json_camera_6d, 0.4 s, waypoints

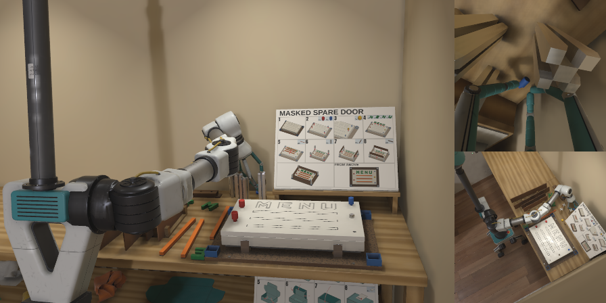R 123 135 1768, 41 83 38, 3 -42 90, 17, tips 0 -32 199, 6 3 200, -6 4 200. Base. Camera 609, -6 -97 -25
{"arm": {"position": [0.123, 0.135, 1.768], "rotation": [-0.911, 0.361, 0.198, 0.028, -0.425, 0.905], "gripper": 0.017, "thumb": [0.000, -0.032, 0.199], "index": [0.006, 0.003, 0.200], "middle": [-0.006, 0.004, 0.200]}, "base": [0.000, 0.000, 0.000]}

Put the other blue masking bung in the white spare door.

{"arm": {"position": [0.125, 0.154, 1.772], "rotation": [-0.911, 0.361, 0.198, 0.028, -0.425, 0.905], "gripper": 0.017, "thumb": [0.000, -0.031, 0.199], "index": [0.006, 0.003, 0.200], "middle": [-0.006, 0.004, 0.200]}, "base": [0.000, 0.000, 0.000]}
